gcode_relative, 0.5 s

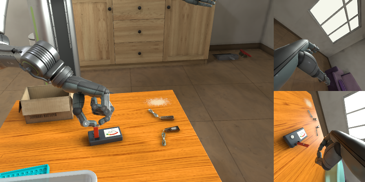R 676 -444 112, 46 -22 -86, 41 91 -1, 0, tips 21 43 128, 22 66 130, 8 54 75, -12 51 67, -26 50 61. L 547 471 355, 74 -67 -6, -67 -74 8, 114, tips 18 13 147, 25 -124 148, 5 -124 149, -15 -125 145, -33 -123 122. Camera 1116 -834 546, -54 69 -48, 79 61 -1

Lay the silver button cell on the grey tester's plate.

T1 G91 G1 X-52.7 Y35.5 Z-38.6 A-0.1 B0.0 C18.8 S0.0
T2 G91 G1 X0.0 Y-0.1 Z0.0
